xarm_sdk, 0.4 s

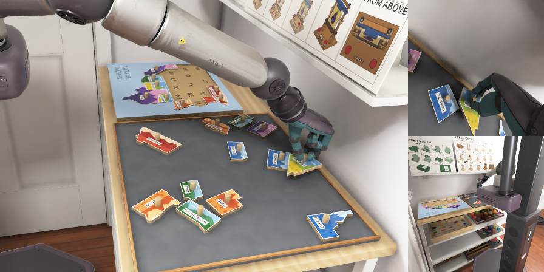R 687 -301 60, 10 0 -100, 100 -1 10, 3, tips 15 37 125, 24 55 126, 6 56 125, -9 40 58, -21 40 53. Base. Camera 165 -879 511, 37 79 -49, 92 -39 6
arm.set_servo_cartesian([687.2, -300.8, 60.4, 174.4, 0.1, 89.2])
arm.set_gripper_position(30)
arm.move_thumb(14.6, 37.1, 124.5)
arm.move_index(23.5, 55.3, 126.0)
arm.move_middle(6.1, 55.6, 125.3)
arm.move_ring(-9.4, 40.3, 58.0)
arm.move_little(-21.0, 39.6, 52.9)
base.move(0.0, 0.0, 0.0)

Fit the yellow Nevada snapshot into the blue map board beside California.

arm.set_servo_cartesian([675.7, -201.6, 60.4, 174.9, -0.1, 87.0])
arm.set_gripper_position(0)
arm.move_thumb(15.6, 46.5, 122.0)
arm.move_index(22.1, 49.2, 123.9)
arm.move_middle(5.9, 50.8, 123.3)
arm.move_ring(-10.0, 43.0, 55.7)
arm.move_little(-21.0, 40.6, 51.1)
base.move(-0.1, -0.1, 0.0)
